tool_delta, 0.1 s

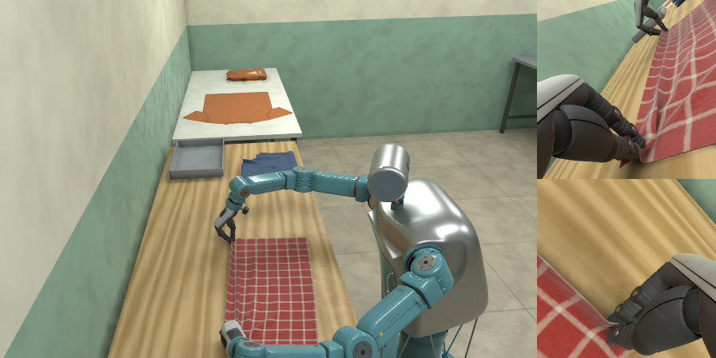R -169 998 1413, 26 97 2, -96 26 -8, 0, tips 14 39 125, 22 50 126, 4 49 126. L -127 998 898, -18 91 38, 41 42 -81, 0, tips 13 -47 124, 22 -51 126, 1 -50 127. Base. Camera 1018, -1 46 89, 100 2 0

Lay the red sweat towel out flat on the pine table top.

R499500499500500500500t502516494i498489496m500495498 L496499499500499498500t507469484i497522489m504513492 B500500500
